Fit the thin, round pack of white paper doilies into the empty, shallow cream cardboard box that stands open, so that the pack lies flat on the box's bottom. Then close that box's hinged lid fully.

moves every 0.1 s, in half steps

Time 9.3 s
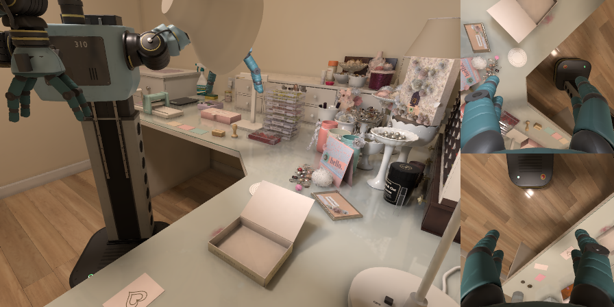C524 R404538384500600500599500511112t519434631i519566631m481566631r481434631e329494393 L504528417500600500401500489112t519566631i519434631m481434631r481566631e494475493

R498498502 L498498502
L500500502500498500500
L512510504498492502500
L531528507496480501500e509522507
L555550510493464503500e516540513
L575578515491452505500e524558514
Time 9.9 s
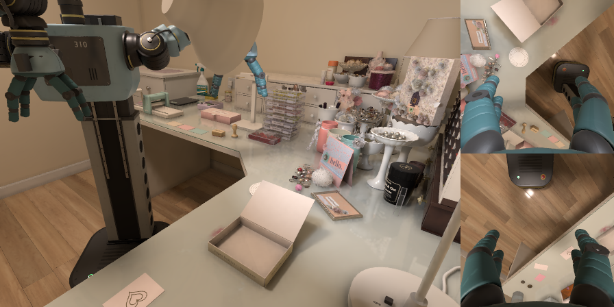C524 R404538384500600500599500511112t519434631i519566631m481566631r481434631e329494393 L508532418499600498402499480112t519566631i519434631m481434631r481566631e495478494

L586606521493442507500e526568514
L586630523495436505500e527574508
L579648526499436504500e528584500
L567658524504440501500e525582496
L553656524507448497500e522576489
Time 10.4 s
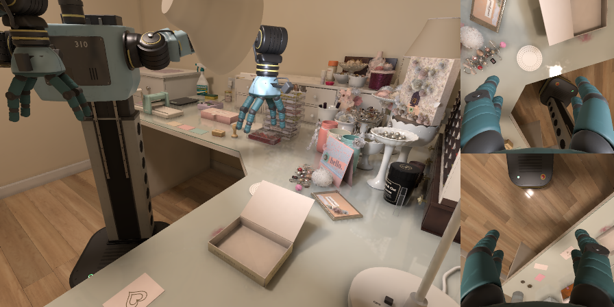C524 R404538384500600500599500511112t519434631i519566631m481566631r481434631e329494393 L526558422495600494420493441112t519566631i519434631m481434631r481566631e501493496

L539644522509456495500e519566481
L526622518509466493500e515556480
L516594514507474493500e511542483
L509562509505484495500e506526489
L505532507e503512492
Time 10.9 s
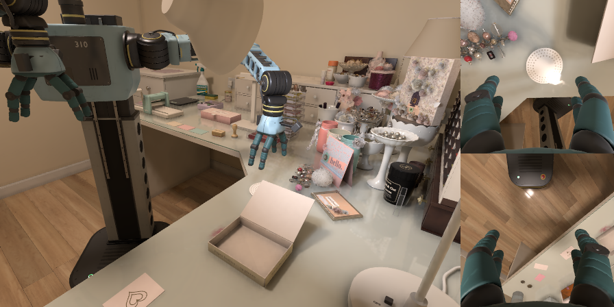C524 R404538384500600500599500511112t519434631i519566631m481566631r481434631e329494393 L532582425499600499436499423112t519566631i519434631m481434631r481566631e503504493

Le503506492
L500502502500498498500
hold
L498498502
hold
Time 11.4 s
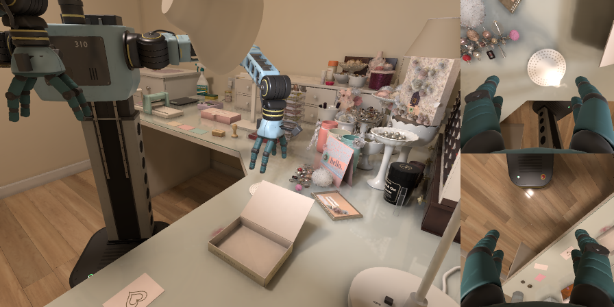C524 R404538384500600500599500511112t519434631i519566631m481566631r481434631e329494393 L532584426500600500438500422112t519566631i519434631m481434631r481566631e504504492

Lt500492500i500502499
hold
Lt500491500i500503500
Lt500495500i500505500
Li500506501
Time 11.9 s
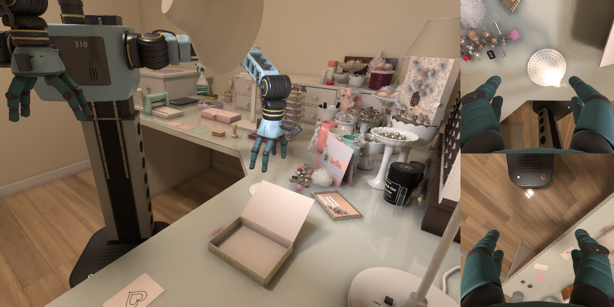C524 R404538384500600500599500511112t519434631i519566631m481566631r481434631e329494393 L532584426500600500438500422101t519556631i519438631m481434631r481566631e504504493

Li500506501
Lt500499500i500506500
hold
hold
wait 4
L495496503
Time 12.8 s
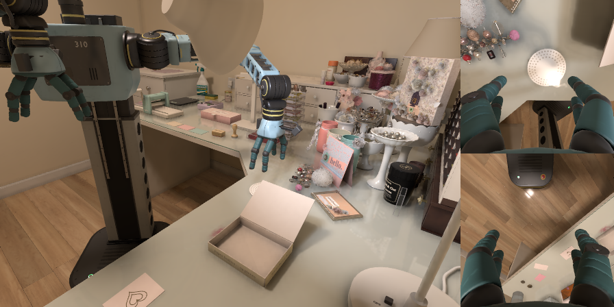C524 R404538384500600500599500511112t519434631i519566631m481566631r481434631e329494393 L532584426500600500438500422093t519554631i519446631m481434631r481566631e504504493

hold
hold
hold
hold
L498520498
L499542496
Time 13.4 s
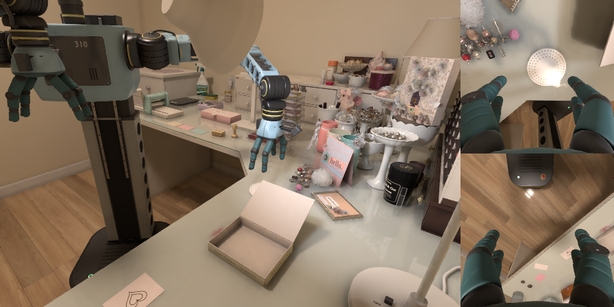C524 R404538384500600500599500511112t519434631i519566631m481566631r481434631e329494393 L532585426500600500438500422093t519554631i519446631m481434631r481566631e504504493

L499566492
R498500502 L500578486
L500576474500502498500
L499566464
L500550462
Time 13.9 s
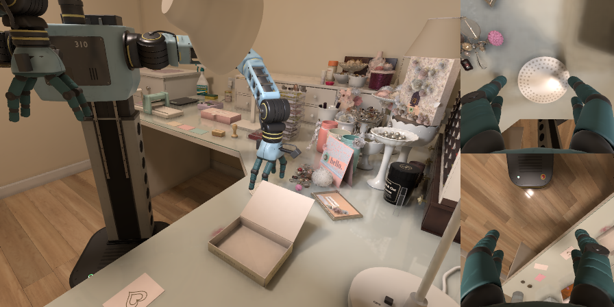C524 R404538384500600500599500511112t519434631i519566631m481566631r481434631e329494393 L533601421500600501437500422093t519554631i519446631m481434631r481566631e506508484

L499536467
L499528482
L499524492
L500518500
hold
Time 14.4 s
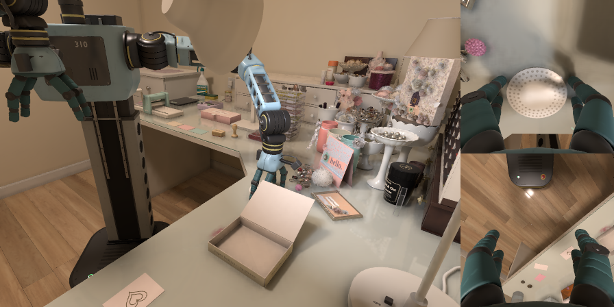C524 R404538384500600500599500511112t519434631i519566631m481566631r481434631e329494393 L533606417500600500437500422093t518554631i519445631m481434631r481566631e507511477

hold
hold
hold
L474500510
L450498521t500500499i500500501
L427498532
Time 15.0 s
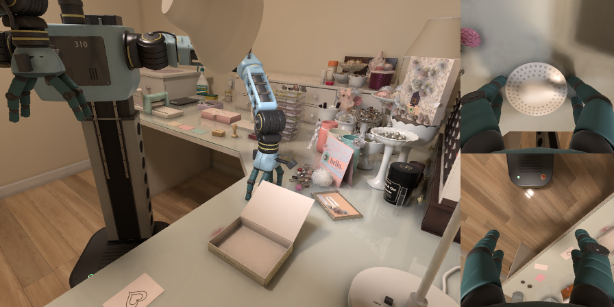C524 R404538384500600500599500511112t519434631i519566631m481566631r481434631e329494393 L529606419501600500437500422093t519554631i519445631m481434631r481566631e507510479

L418498536i500501501
L412498537
L414498538t500500501i500501499e494488538
L422498533i500501499
L433498527i500502498
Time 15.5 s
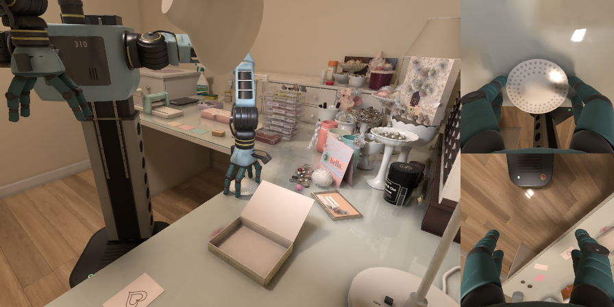C524 R404538384500600500599500511112t519434631i519566631m481566631r481434631e329494393 L512606426501600500437501422093t519555631i519446631m481434631r481566631e505506487

L448500523496500497500i500501500
L463502517493500491500i500500501
L476504513486500484500t500499500i500499501
L485504508483500479500
L491504505486500484500
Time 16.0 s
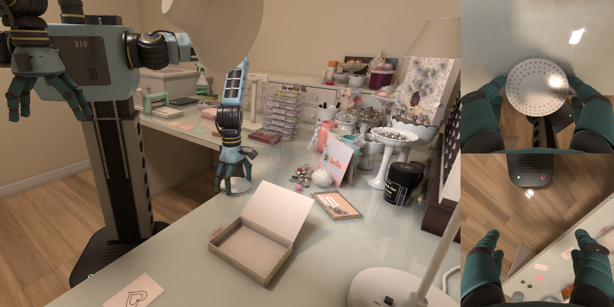C524 R404538384500600500599500511112t519434631i519566631m481566631r481434631e329494393 L506607428510599492437500422093t519555631i519445631m481434631r481566631e504504492

hold
Lt499499500i500501500
Li500502500
hold
Li500503500
Lt500502500i500501501m500503500r500498500
Lt500503500i500499501r500497500
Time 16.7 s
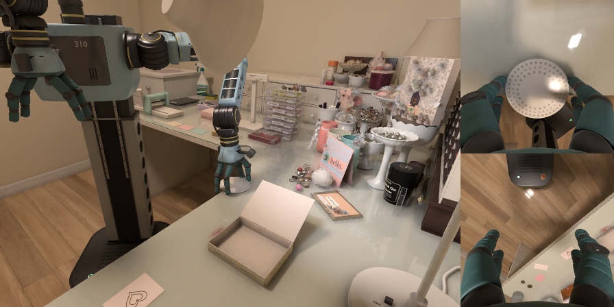C524 R404538384500600500599500511112t519434631i519566631m481566631r481434631e329494393 L506607428512599490437500422093t518555631i519446631m481435631r481565631e504504493

Lt500504500i500498501m500503500r500497500
Lt500501500i500497501m500505500r500496500
Lt500499500i500496500m500505500r500495500
L500500502m500506500r500495500
Li500498498m500506500r500494500
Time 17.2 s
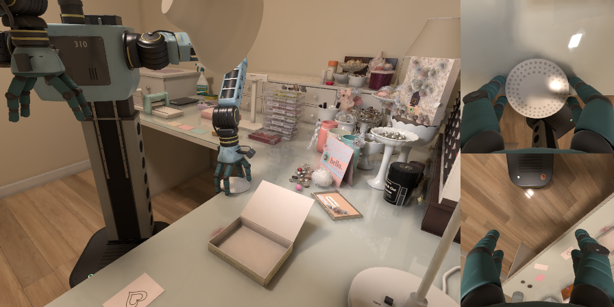C524 R404538384500600500599500511112t519434631i519566631m481566631r481434631e329494393 L506607428513599491437501422098t518557631i519442632m481442631r481558631e504504492

Lt500498500i500500498m500507500r500493500
Lt501497500i500499497m500507500r500493500
Lt501496501i500502500m500506500r500493500
Lm500508500r500492500
Lt500497501m500510500r500490500
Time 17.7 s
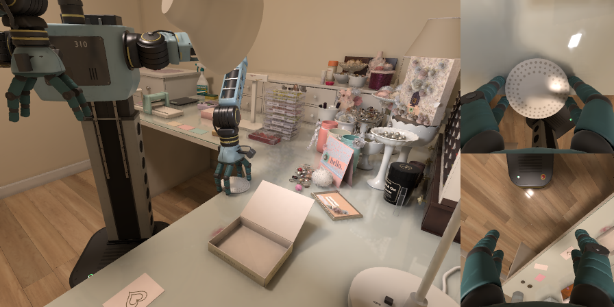C524 R404538384500600500599500511112t519434631i519566631m481566631r481434631e329494393 L506607428512599490437500422095t519555631i519443630m481447631r481553631e504504493

Lt499498501r500489500
Lt499499501r500488501
L500500502502500502500t498500501r500488501
L502498500511500510500t498501500
L507494497519500521500
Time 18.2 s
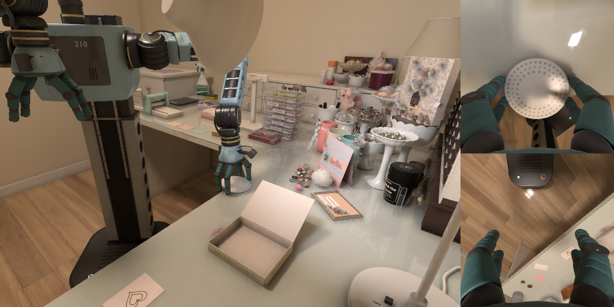C524 R404538384500600500599500511112t519434631i519566631m481566631r481434631e329494393 L506607428509599493437500422096t517556632i519444631m481447630r481552630e504504492

L509492493526500528500
L509490491528500532500t502499499
L507490491527500534500t503498499
L507490491525500534500t504498499
L503490492517500525500t502500500
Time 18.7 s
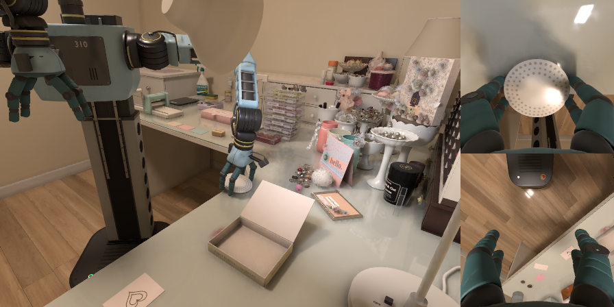C524 R404538384500600500599500511112t519434631i519566631m481566631r481434631e329494393 L508605427486598511437500422094t520555630i519444631m481447630r481552630e506507484

Lt499501500
L498496500
hold
hold
hold
Lt500494501i500506501m500503501r500498501
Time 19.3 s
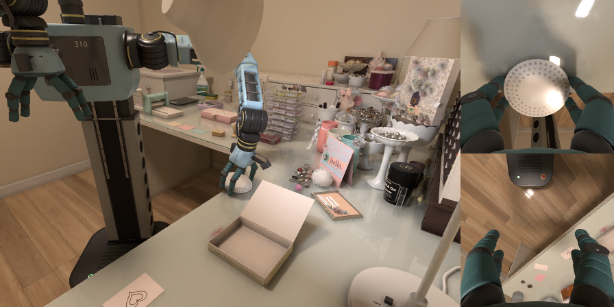C524 R404538384500600500599500511112t519434631i519566631m481566631r481434631e329494393 L508605427483598514437500422094t518555631i519444631m481446630r481553630e506508482

hold
Lt500497501i500501501r500497501
Lt500493501i500511502m500515502r500485501
Lt500486501i500522502m500526501r500475500
Lt500481501i500531500m500534499r500468499
L495492493500496498500
L490480482500488498500i500529500
L485472467501480496500m500531499
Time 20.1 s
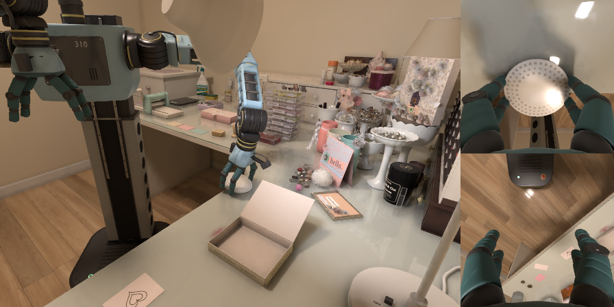C524 R404538384500600500599500511112t519434631i519566631m481566631r481434631e329494393 L508604425483598513439500421089t519552631i519447632m481448631r481551631e506508482

L482470457501474496500
L477476448501468494500
L475482438501462494500
L472488431501458494500
L469490423501454494500
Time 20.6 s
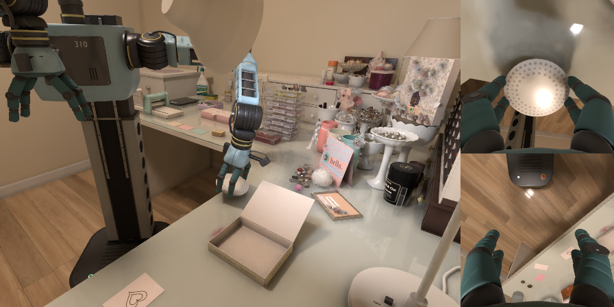C524 R404538384500600500599500511112t519434631i519566631m481566631r481434631e329494393 L504599414484598510459503409089t519552631i519447632m481448631r481551631e507510477

L468492418501454492500
L466490416499454492500
L466490418499454492500
L464490418499454492500
L466490416499452492500
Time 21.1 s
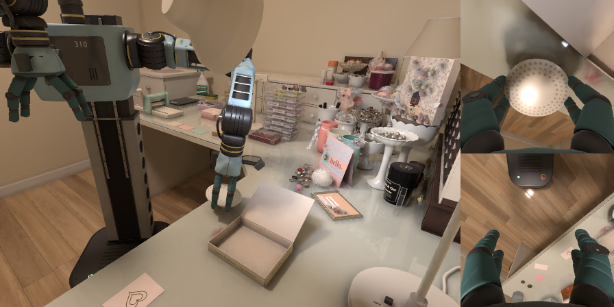C524 R404538384500600500599500511112t519434631i519566631m481566631r481434631e329494393 L497598397486599506492505400089t519552631i519447632m481448631r481551631e506514465

L466492416499452492500
L470492419499454492500e484512431
L477492426499454494500e482510431
L488492430499454492500
L502494432499454492500
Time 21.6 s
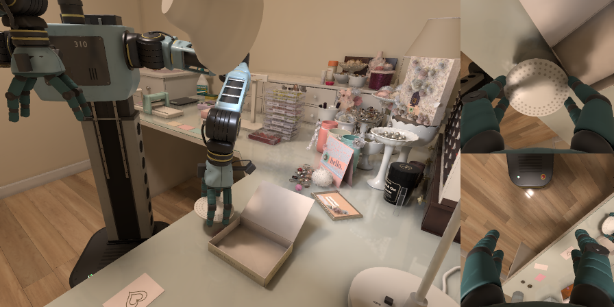C524 R404538384500600500599500511112t519434631i519566631m481566631r481434631e329494393 L492597381490599503522505403089t519552631i519447632m481448631r481551631e503517451

L520496432501454492500
L538496435499454492500
L551498439499452492500
L563498445499452492500
L568500449499454492500
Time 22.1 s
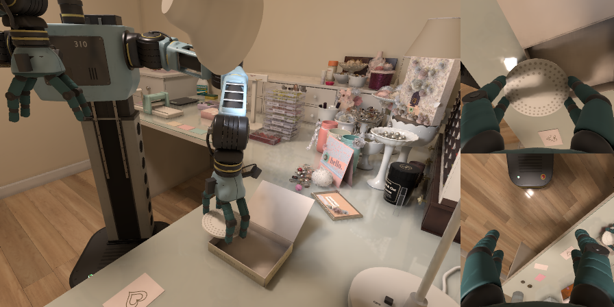C524 R404538384500600500599500511112t519434631i519566631m481566631r481434631e329494393 L500597366495600501556504417089t519552631i519447632m481448631r481551631e498520439

L570500454499456492500
L563500459499462492500
L551500467499468492500
L535500479499478494500
L520498489
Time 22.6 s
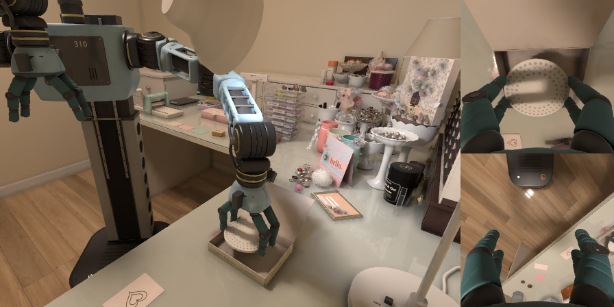C524 R404538384500600500599500511112t519434631i519566631m481566631r481434631e329494393 L512597357499600500576501435089t519552631i519447632m481448631r481551631e489522428

hold
hold
L497498504
hold
hold
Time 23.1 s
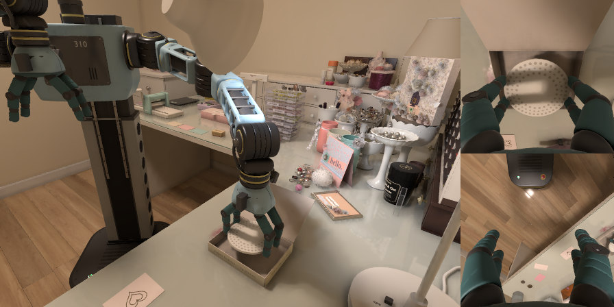C524 R404538384500600500599500511112t519434631i519566631m481566631r481434631e329494393 L514597357500600500577500437089t519552631i519447632m481448631r481551631e488522427

L497514504500498500500
L497528504
L497540504
L497540506500498498500
L497530506
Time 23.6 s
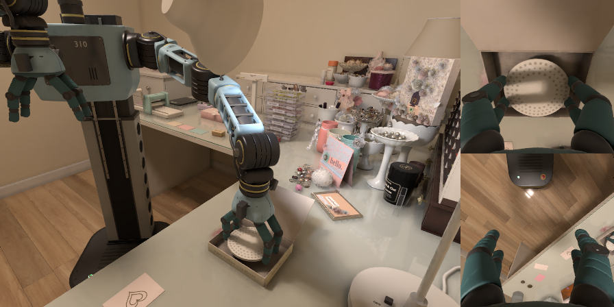C524 R404538384500600500599500511112t519434631i519566631m481566631r481434631e329494393 L514603357499600500578500437089t519552631i519447632m481448631r481551631e485525425

hold
hold
Li501528500m501531499r501469499
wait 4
L495496503
hold
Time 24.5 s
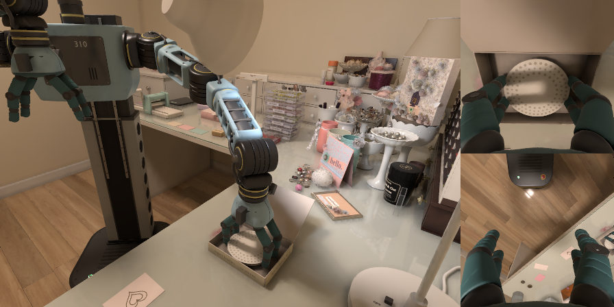C524 R404538384500600500599500511112t519434631i519566631m481566631r481434631e329494393 L514605357500600500578500438089t519552631i519447632m481448631r481551631e484526424

Li501528500m501531499r501469499
Li501528500m501531499r501469499
Li501528500m501531499r501469499
Li501528500m501531499r501469499
Li501528500m501531499r501469499
Lt499491501i501514501m501516501r501484501
Lt499500500i500501500m500501500r500501500
Lt500502500i500498500m500498500r500502500
Lt500504500i500496500m500496500r500504500
Lt500505500i500494500m500495500r500506500
Lt500505500i500495500m500495500r500506500
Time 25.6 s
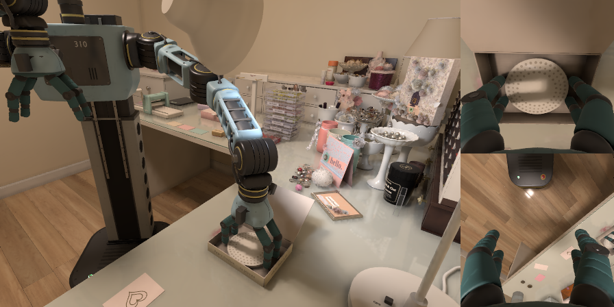C524 R404538384500600500599500511112t519434631i519566631m481566631r481434631e329494393 L514605357500600500578500438098t519556631i519442631m481443631r481556631e485526425

Lt500502500i500499500m500498500r500503500
hold
hold
hold
L497486506
L497464506
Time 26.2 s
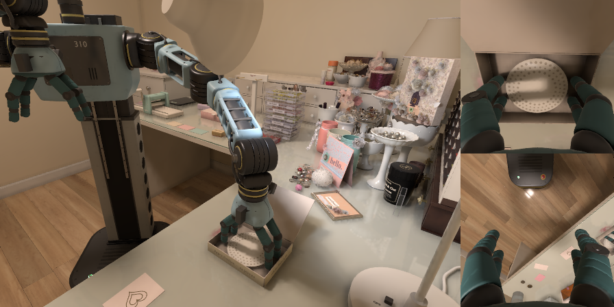C524 R404538384500600500599500511112t519434631i519566631m481566631r481434631e329494393 L514604357500600500578500438101t519559631i519441631m481441631r481559631e485526425

L499442508
L500430512
L508432529498500502500
L518438557495500505500
L530444585493500509500
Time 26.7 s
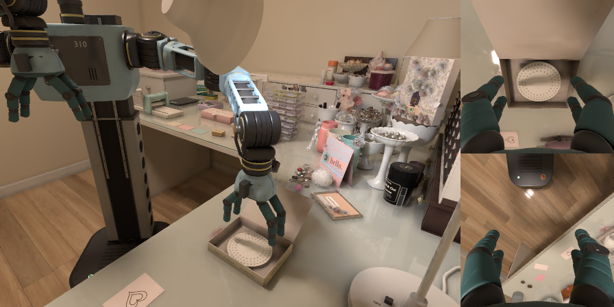C524 R404538384500600500599500511112t519434631i519566631m481566631r481434631e329494393 L516592362499600498578499438101t519559631i519441631m481441631r481559631e494519434

L537444607490500511500
L541444617488500510500
L544446624488500510500
L546454626486500512500
L552468627484502516500
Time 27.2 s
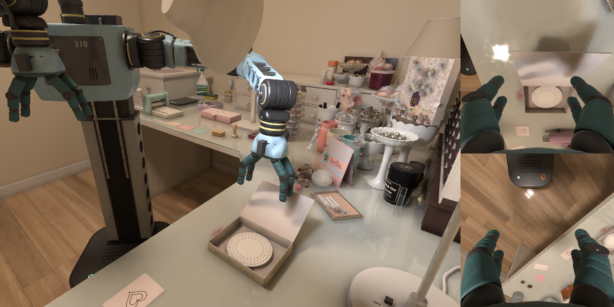C524 R404538384500600500599500511112t519434631i519566631m481566631r481434631e329494393 L525581386492599489578499438101t519559631i519441631m481441631r481559631e506513461

L555486623479502519500
L555506619477500521500
L543530593479500517500
L524558556
L505576521
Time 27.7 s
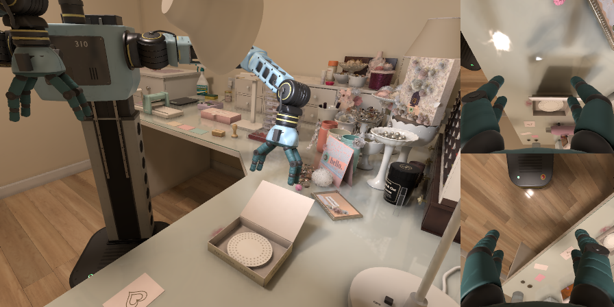C524 R404538384500600500599500511112t519434631i519566631m481566631r481434631e329494393 L533586405481595476578500437101t519559631i519441631m481441631r481559631e506508480

L494580501
L493562495
L494536497
hold
hold
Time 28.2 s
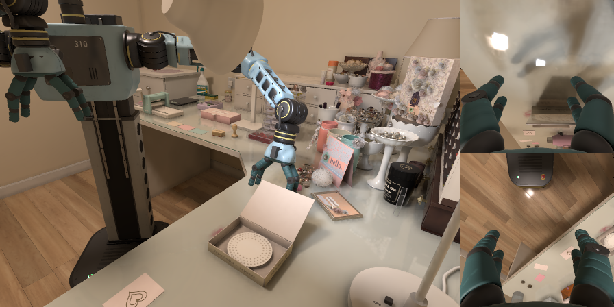C524 R404538384500600500599500511112t519434631i519566631m481566631r481434631e329494393 L533596404481595476578500437101t519559631i519441631m481441631r481559631e507510476

hold
L498498502
hold
hold
hold
L498498500
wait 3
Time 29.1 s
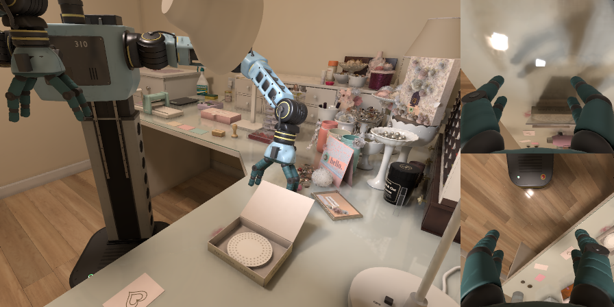C524 R404538384500600500599500511112t519434631i519566631m481566631r481434631e329494393 L533597404481595476578500437101t519559631i519441631m481441631r481559631e507510476

hold
L487478490
L477458476
L465440463
L458434453
L452436444502500498500
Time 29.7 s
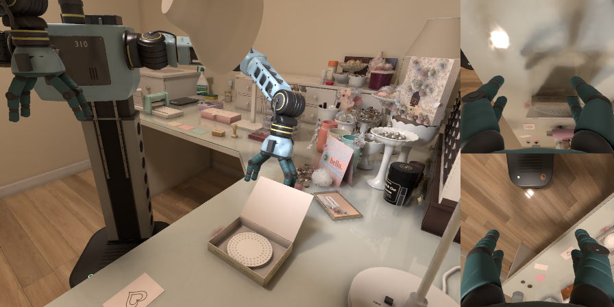C524 R404538384500600500599500511112t519434631i519566631m481566631r481434631e329494393 L528589399481595476578500437101t519559631i519441631m481441631r481559631e507509477

L447442438505500497500
L441450431511500492500
L438460426518500487500
L436474424523500483500e494514414
L434488424523500479500e489514399
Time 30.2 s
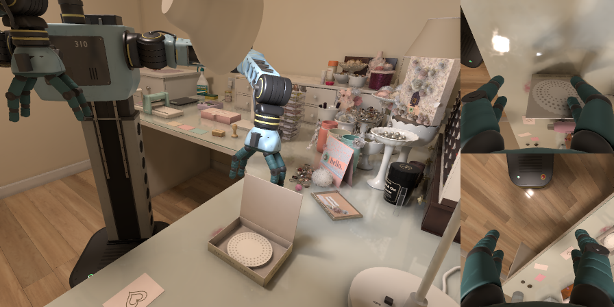C524 R404538384500600500599500511112t519434631i519566631m481566631r481434631e329494393 L517580385487598485578501437101t519559631i519441631m481441631r481559631e507512466

L434502424523500479500e480512390
L436518426521500481500e472514389
L441536433516500484500
L446552440512500490500
L455566451
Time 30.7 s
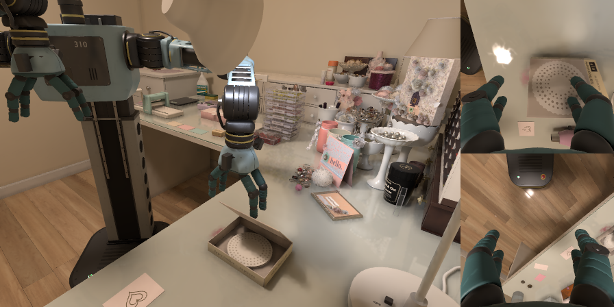C524 R404538384500600500599500511112t519434631i519566631m481566631r481434631e329494393 L505584370499600500578500437101t519559631i519441631m481441631r481559631e501515445

L463572460
L474566472
L482556483
L489542492
L494532499
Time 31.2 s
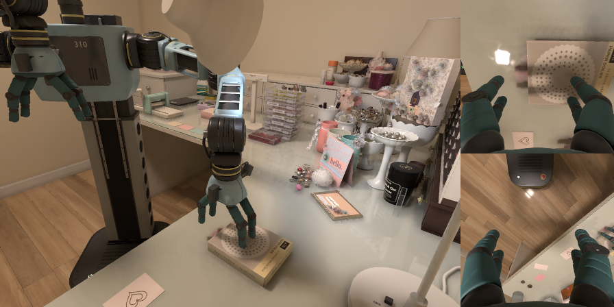C524 R404538384500600500599500511112t519434631i519566631m481566631r481434631e329494393 L500598363500600501578501437101t519559631i519441631m481441631r481559631e496520437

L498518500
L498508502
hold
hold
hold
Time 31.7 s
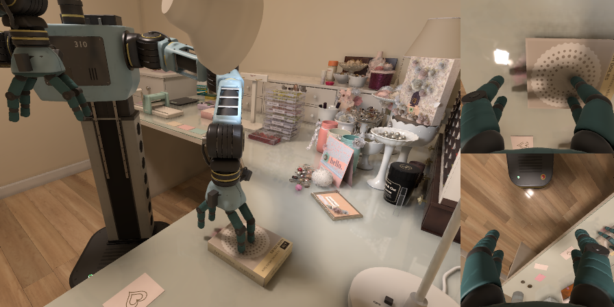C524 R404538384500600500599500511112t519434631i519566631m481566631r481434631e329494393 L500600363500600500578500438101t519559631i519441631m481441631r481559631e495521436

L499476504t500509500i500493500m500493501r500507501
L505452507t500510500r500509501
L519434519r500507500
L537430534t500501500m500498500r500502500
L555436551t500498500
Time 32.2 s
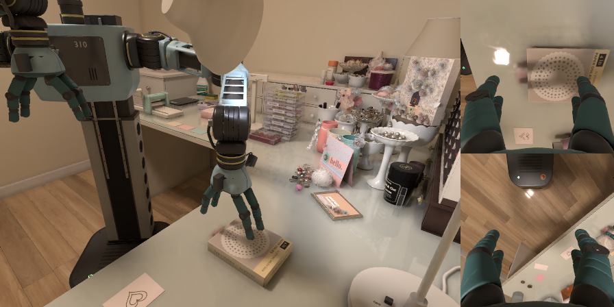C524 R404538384500600500599500511112t519434631i519566631m481566631r481434631e329494393 L504590366500600500578500437112t519568631i519434631m481434631r481567631e498518440

L566444558r500499500
L563456556
L552468546
L532478531
hold
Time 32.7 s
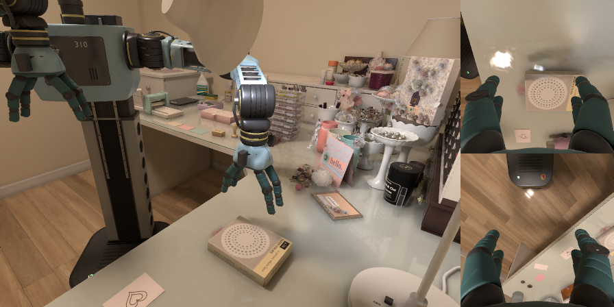C524 R404538384500600500599500511112t519434631i519566631m481566631r481434631e329494393 L515583376500600500578500437112t519566631i519434631m481434631r481566632e503514450

hold
L500498502
hold
hold
hold
hold
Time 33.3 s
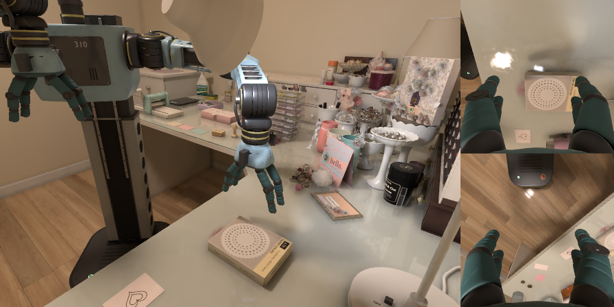C524 R404538384500600500599500511112t519434631i519566631m481566631r481434631e329494393 L515583376500600500578500437112t519566631i519434631m481434631r481566631e503514451

hold
hold
hold
hold
hold
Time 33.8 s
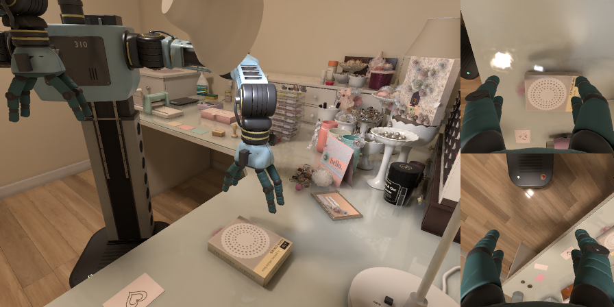C524 R404538384500600500599500511112t519434631i519566631m481566631r481434631e329494393 L515583376500600500578500437112t519566631i519434631m481434631r481566631e503514451

done
